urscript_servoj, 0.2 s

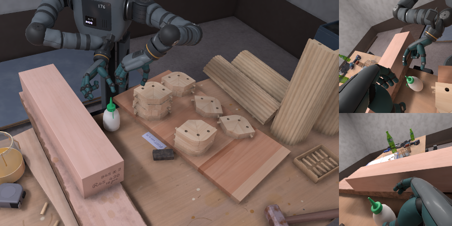R joints 83 -4 -108 116 -164 110 2, 406 127 121, 59 61 -53, 73 -68 3, 76, tips 16 1 124, 24 92 126, 7 92 125, -10 40 66, -21 39 59. L joints 95 59 -69 75 119 -96 -55, 450 260 241, 0 0 -100, -17 99 0, 48, tips 15 -15 124, 21 -78 126, 4 -78 125, -13 -79 122, -27 -81 109. Torso joints 648. Camera 1313 502 921, -74 -9 -67, -21 97 10
servoj([1.4413, -0.0703, -1.8838, 2.0305, -2.8599, 1.9184, 0.0273]) # right
rq_move(53) # right
set_thumb([0.016, 0.001, 0.124]) # right
set_index([0.024, 0.092, 0.126]) # right
set_middle([0.007, 0.092, 0.125]) # right
set_ring([-0.010, 0.040, 0.066]) # right
set_little([-0.021, 0.039, 0.059]) # right
servoj([1.6655, 1.0274, -1.2047, 1.3106, 2.0726, -1.6756, -0.9617]) # left
rq_move(128) # left
set_thumb([0.015, -0.015, 0.124]) # left
set_index([0.021, -0.078, 0.126]) # left
set_middle([0.004, -0.078, 0.125]) # left
set_ring([-0.013, -0.079, 0.122]) # left
set_little([-0.027, -0.081, 0.109]) # left
set_torso([0.648])

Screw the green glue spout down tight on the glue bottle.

halt
